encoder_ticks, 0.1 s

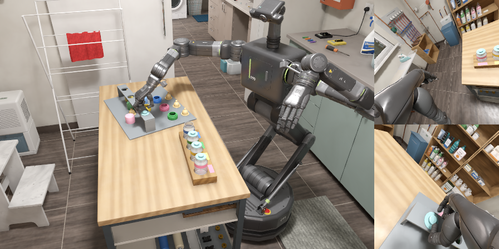R joints 91 55 -92 92 -121 62 -126, 591 -312 108, 1 0 -100, 99 -15 1, 18, tips 16 24 106, 17 70 108, 7 44 74, -10 40 66, -22 39 59. L joints 96 88 -53 125 85 -99 48, 350 396 317, 0 0 -100, -97 -25 0, 96, tips 15 12 123, 21 -106 124, 4 -106 125, -13 -107 122, -28 -104 102. Torso joints 274. Base. Camera 1201 979 950, -47 -69 -55, -82 57 -2
3081,2670,1003,3093,670,2750,618,18,16,24,106,17,70,108,7,44,74,-10,40,66,-22,39,59,3146,3050,1446,3474,3011,922,2591,96,15,12,123,21,-106,124,4,-106,125,-13,-107,122,-28,-104,102,274,0,0,2048

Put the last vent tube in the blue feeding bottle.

3060,2668,998,3091,651,2730,631,18,17,24,106,17,71,108,7,44,74,-10,40,65,-21,39,59,3146,3050,1446,3474,3011,922,2591,96,15,12,123,21,-106,124,4,-106,125,-13,-107,122,-28,-104,102,274,0,0,2048
